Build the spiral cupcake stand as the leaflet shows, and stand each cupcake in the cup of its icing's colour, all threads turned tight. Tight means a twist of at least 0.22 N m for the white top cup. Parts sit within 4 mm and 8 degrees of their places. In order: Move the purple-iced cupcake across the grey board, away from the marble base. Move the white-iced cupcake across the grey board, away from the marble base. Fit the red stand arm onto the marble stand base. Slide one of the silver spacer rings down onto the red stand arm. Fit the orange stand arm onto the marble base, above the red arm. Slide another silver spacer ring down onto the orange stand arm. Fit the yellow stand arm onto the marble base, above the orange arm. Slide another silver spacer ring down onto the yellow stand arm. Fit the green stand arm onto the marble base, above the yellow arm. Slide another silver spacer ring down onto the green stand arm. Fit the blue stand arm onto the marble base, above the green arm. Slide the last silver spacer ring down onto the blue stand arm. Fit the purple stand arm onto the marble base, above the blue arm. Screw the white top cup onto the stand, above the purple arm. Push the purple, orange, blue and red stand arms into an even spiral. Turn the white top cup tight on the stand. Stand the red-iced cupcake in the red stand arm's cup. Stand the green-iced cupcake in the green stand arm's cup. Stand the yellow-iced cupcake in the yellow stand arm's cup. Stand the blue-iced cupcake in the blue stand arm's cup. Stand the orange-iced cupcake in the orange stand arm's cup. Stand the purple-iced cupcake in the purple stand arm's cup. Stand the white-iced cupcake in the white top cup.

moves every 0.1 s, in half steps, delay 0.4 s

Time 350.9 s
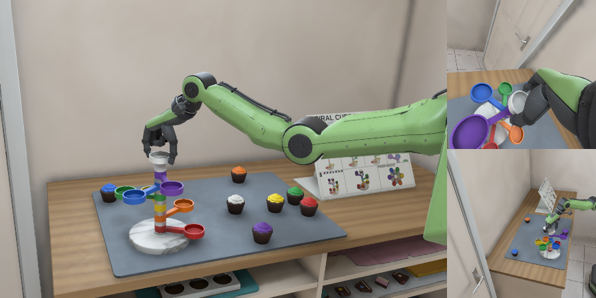C519 R464608526499600500412499548040t517509624i513583625m506545570r490541562e549579484

Rt499501500i501501500m500499504r500499503
Rr500499504
Rt499506500i501496500
hold
hold
Rt500499500i500495500
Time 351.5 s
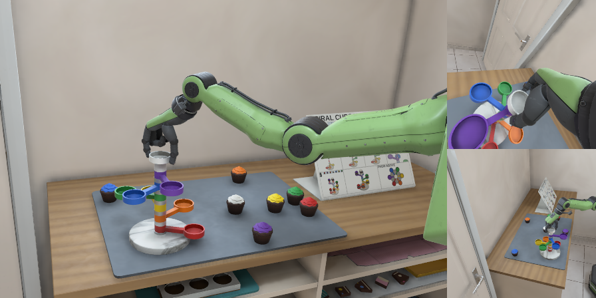C519 R464608526499600500413499548041t515509624i515585626m506544574r490540564e549579484

Rt500508500i500492500m500500499
Rt501521497i502479496m500500497r500500497
Rt503534493i504469492
Rt503535491i504468491m500500497r500500497
Rt503537490i504466490m500500497r500500497
R500504500497502500500t503536491i503466490m500500497
R499506501496506501500m500500497r500500497
